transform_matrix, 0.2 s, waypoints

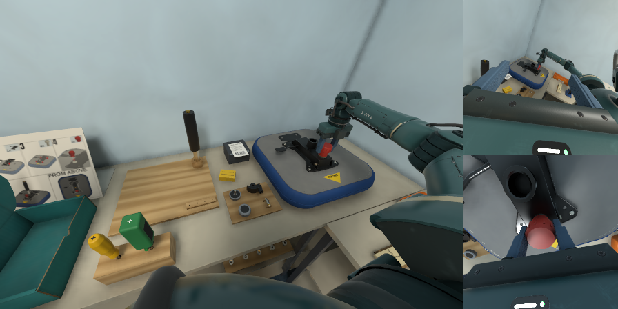R 464 -592 169, -1 1 -100, -22 -97 -1, 45. L 376 207 581, 25 -97 -7, -96 -25 15, 110. Base. Head -21 39. Camera 109 -31 569, 73 -27 -63, -35 -94 0
right matrix: 0.975 -0.224 -0.012 0.464 -0.224 -0.975 0.009 -0.592 -0.014 -0.006 -1.000 0.169; gripper: 0.045
left matrix: 0.166 -0.955 0.245 0.376 -0.029 -0.253 -0.967 0.207 0.986 0.154 -0.070 0.581; gripper: 0.110
base: 0.000 0.000 0.000
head: -0.361 0.680

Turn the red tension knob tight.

right matrix: 0.924 -0.382 -0.016 0.464 -0.382 -0.924 -0.001 -0.592 -0.014 0.007 -1.000 0.169; gripper: 0.036
